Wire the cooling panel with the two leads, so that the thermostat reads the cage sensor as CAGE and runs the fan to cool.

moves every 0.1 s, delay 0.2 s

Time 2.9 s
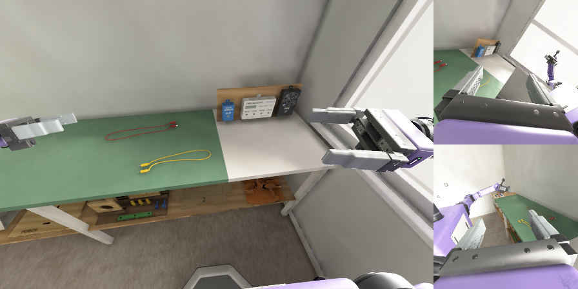C545 R544545299402507516516493598094e630597236 L398561331588507546545464418094e365575225 E495545

hold
R500497500 L500497500
R500490500e500491500 L500490500e500491500
R500480500e500481501 L500480500e500482500
R500471500e500472501 L500471500e500473500
R500467499e501467501 L500466500e500469501
R500466499e501467501 L500466500e500469501
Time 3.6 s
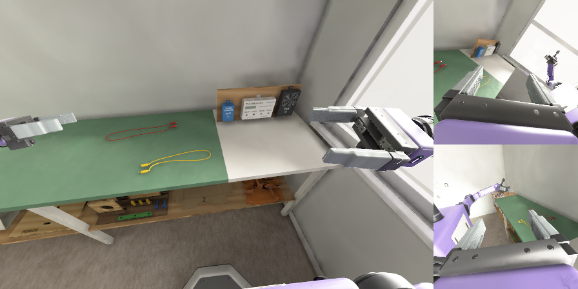C545 R544544299402507516516493598094e630596236 L398561331588507546545464418094e365574225 E495545

R500470500e500470500 L500470500e500470500
R500478500e499477498 L500479500e500473499
hold
hold
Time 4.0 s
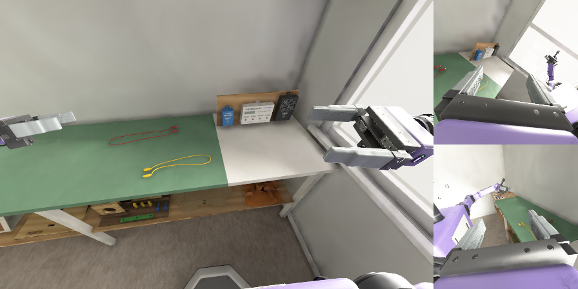C545 R544544299402507516516493599094e630596237 L398560331588507546545464418094e365574225 E495545

R500499500
hold
hold
B500500495
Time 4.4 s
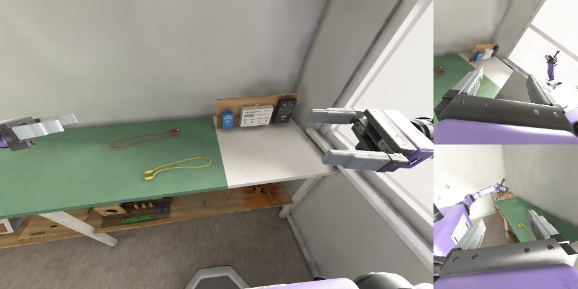C545 R544545299402507516516493598094e630598236 L398561331588507546545464418094e365575225 E495545

B500500481
L501500500 B500500462
R502500500 L502500501 B500500445
B500500439
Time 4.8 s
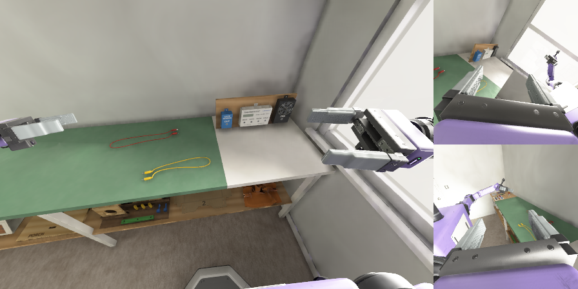C545 R544545299402507516516493598094e631598234 L398561331588507546545464418094e365575227 E495545

L503499501 B500500444
B500500458
L499499499 B500500478
L497500499 B504500489
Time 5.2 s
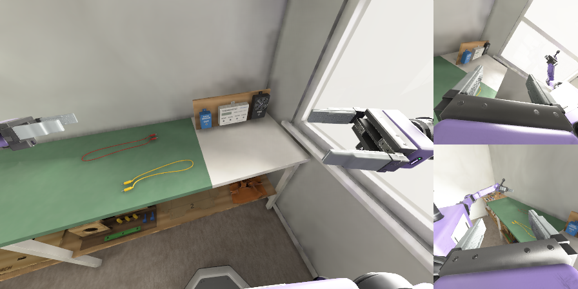C545 R545545299402507516516493598094e630598234 L398561331588507546545464418094e364575227 E495545

R498500500 L497500499 B514500485
B527499469
L501502505 B539498453
R502502507 B549497441
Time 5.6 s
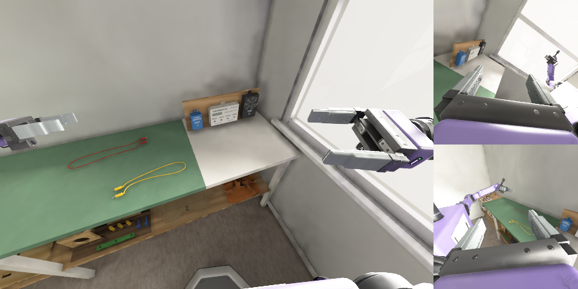C545 R545545299402507516516492598094e630598238 L398561331588507546545465418094e365575231 E495545

L503501505 B557497433
L502500502 B563496425
B567495420
R502500500 B568495418
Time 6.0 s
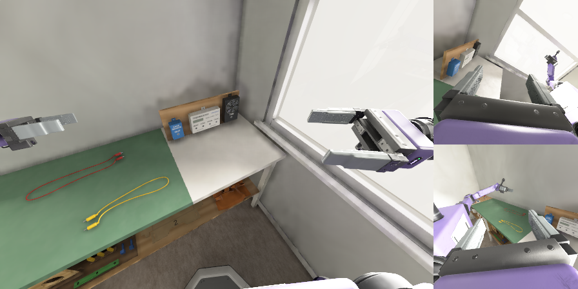C545 R545545299402507516516493598094e630598236 L398561331588507546545464418094e365575225 E495545

B567495421
B563496426
B557496432
B548497444
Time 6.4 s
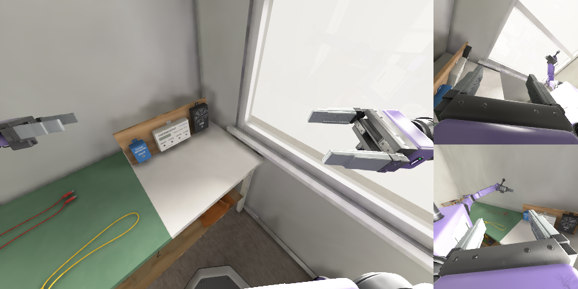C545 R545545299402507516516493598094e630598235 L398562331589507546545464418094e365575231 E495545

R500499497 B537498455
B525499471
L499498495 B513499485
R498499496 L498498494
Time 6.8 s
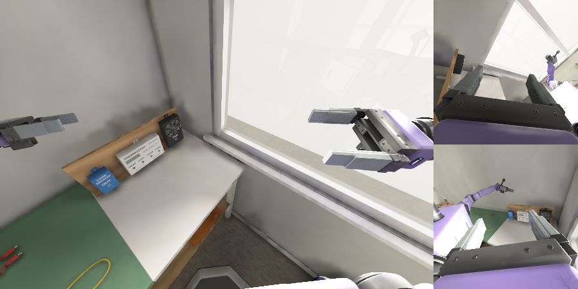C545 R545545298402507516516493599094e630598235 L398562331589507546545464418094e365575226 E495545

hold
hold
hold
hold
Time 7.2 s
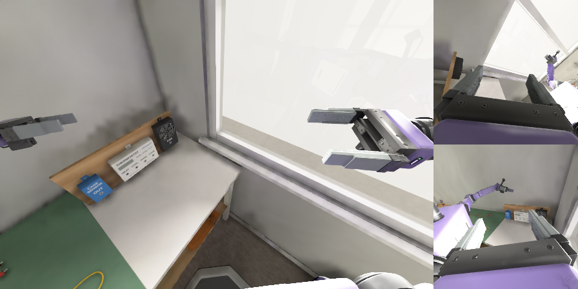C545 R544545299402507516516493598094e630598237 L398561331588507546545464418094e365575225 E495545

hold
hold
hold
hold
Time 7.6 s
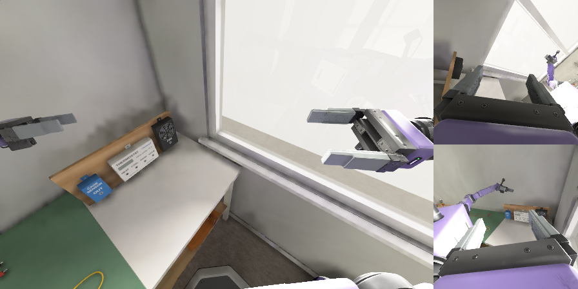C545 R544545299402507516516493599094e630598236 L398561331588507546545464418094e365575225 E495545

hold
hold
E510500
E532499
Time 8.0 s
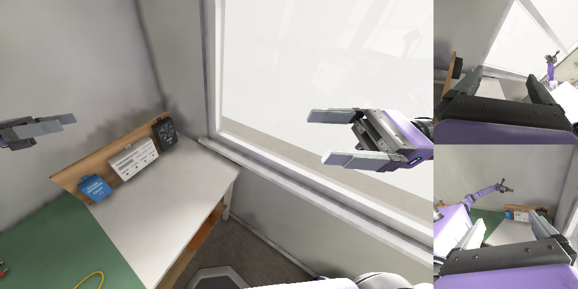C545 R544545299402507516516493598094e630598236 L398561331588507546545464418094e365575225 E495545

E565499
E600498
E630498
E650497
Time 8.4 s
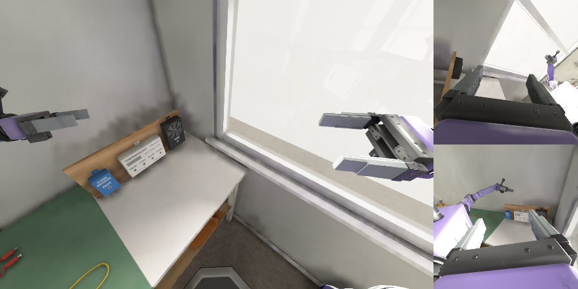C545 R554545292405507530529493595094e630598218 L413561344594507533534464413094e366575244 E503545

E659497
E657497
E642498
E617498
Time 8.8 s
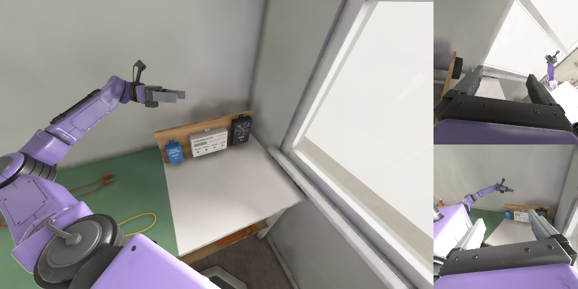C544 R580545250437507578577493563094e602598147 L492562372597507475479464409094e397575315 E536544

E582499
hold
hold
hold
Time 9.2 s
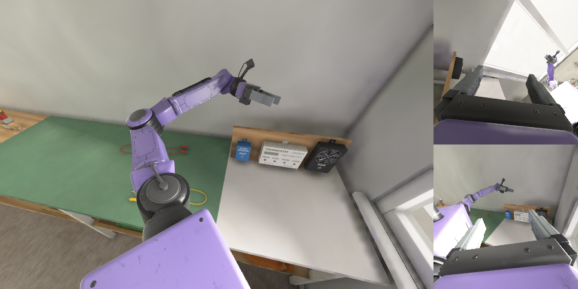C544 R582545211480507598598493521094e554598109 L559562359575507434440464428094e448575352 E564544

hold
hold
hold
hold
L500501501
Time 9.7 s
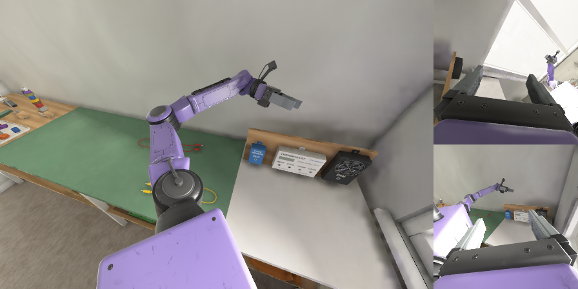C544 R581545207484507598598493516094e549598106 L565562357572507431437464431094e454575354 E566544

L499509506500499500500
L496525516500496501500
L490546530500493503500
L480570544502489504500
L466592555504486506500e480496490
L448609563507483508500e476491488
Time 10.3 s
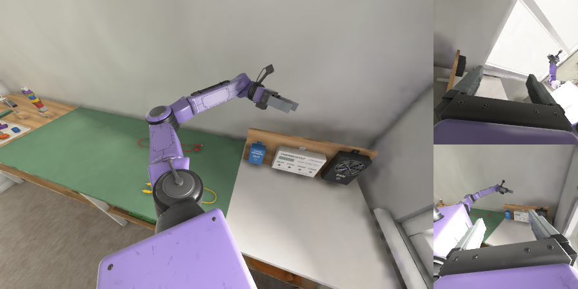C544 R581546207484507598598493516094e549598107 L563570362575508434440463429094e451576353 E566544

L427619566510481511500e476483487
L404621565515481515500e476477485
L384615561519481518500e479472485
L368600554523484521500e482470485
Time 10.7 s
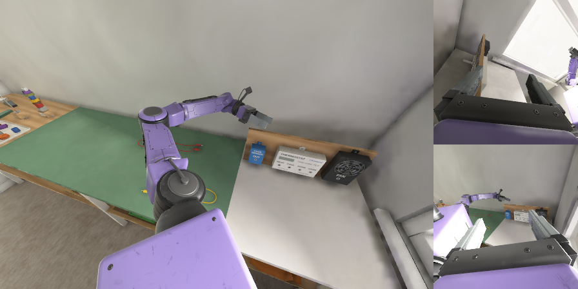C544 R581546207484507598598493516094e549598106 L548602380584518449457464417094e444572349 E566544

L360580546525487522500e488466486
L360558537526491523500e492466487
L370538529525495523500e498466489
L388520521522498522500e501469491
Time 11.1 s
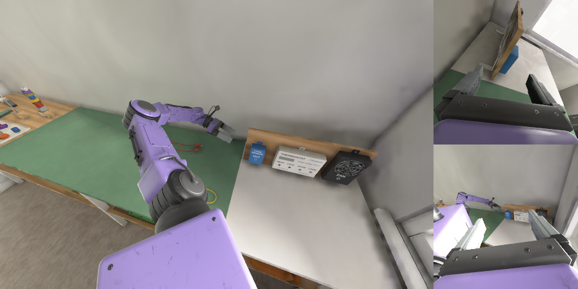C544 R581545207484507598598493516094e549598106 L510633397585544471478478405094e440563345 E566544

L412508515518500518500e503475493
L439502510512501513500e503483495
L466500506507501508500e503490498
L484500502
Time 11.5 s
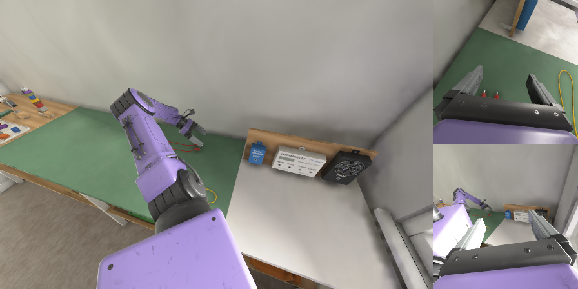C544 R581545207484507598598493516094e549598106 L476640404573566486484497401094e440555343 E566544

hold
L499500500
hold
hold
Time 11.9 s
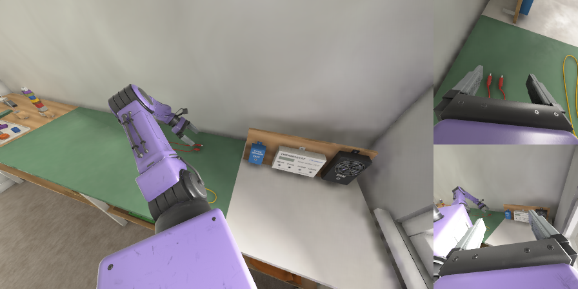C544 R581546207484507598598493516094e549598106 L469640405570571488484500401094e440553342 E566544

L499507500500500500479
L498514500500499500460
L497524500500499500462
L497530500500499500480
L498530500
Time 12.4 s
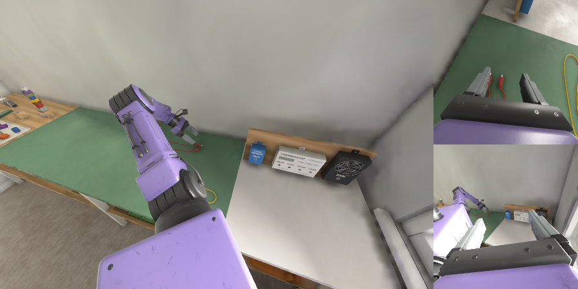C544 R581546207484507598598493516094e549598107 L469642405570571489484500401042e440555343 E566544

L500525499
L501516500500500500500
hold
hold
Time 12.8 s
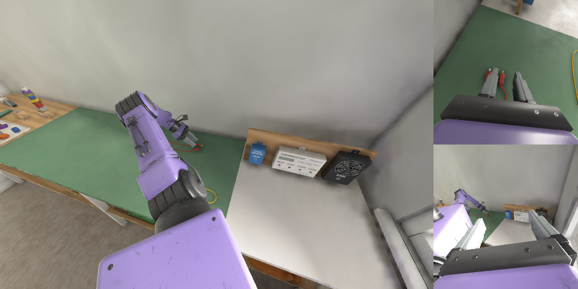C544 R581546207484507598598493516094e549598106 L469650405570571489484500401034e441560345 E566544

hold
hold
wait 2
L502508501500501500492
L503515502500501500487
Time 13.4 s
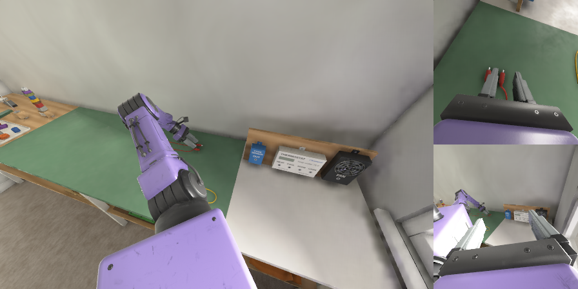C544 R581546207484507598598493516094e549598106 L469652405570571489484500401034e441561346 E566544

L504522503
L504525503
L503522502
L502519500
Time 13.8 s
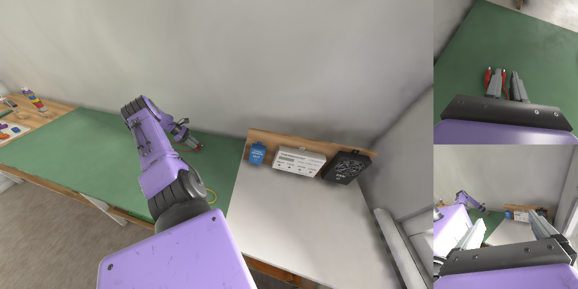C544 R581546207484507598598493516094e549598106 L469656406570571488484500401021e442566348 E566544

hold
L500506500
hold
hold
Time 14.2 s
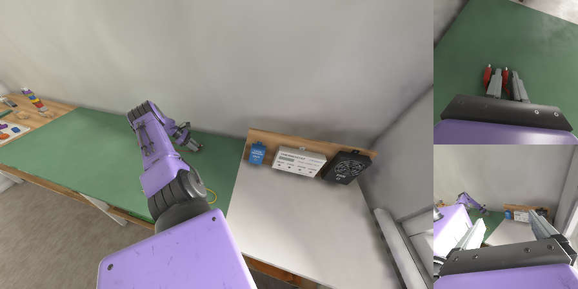C544 R581546207484507598598493516094e549598106 L470661406570570488483500401021e443569349 E566544

hold
L500500500500500500479
hold
hold
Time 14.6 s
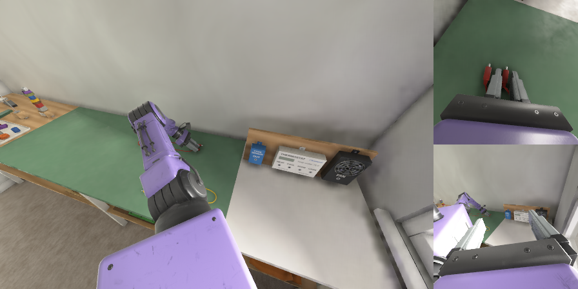C544 R581546207484507598598493516094e549598106 L470662406570571488484500401012e444569349 E566544

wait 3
L500490500
L501479498500499500500
L506466493500495500500e491463487
L514460485500490500500
